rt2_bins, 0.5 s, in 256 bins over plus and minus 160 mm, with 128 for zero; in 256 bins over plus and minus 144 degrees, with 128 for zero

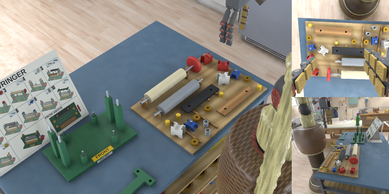R 398 -236 1225, -1 1 -100, -9 100 1, 94. Base. Camera -245 782 2110, 52 -47 -71, -70 -71 -4

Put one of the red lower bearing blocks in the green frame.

0 164 85 57 128 128 138 169 128 128 128
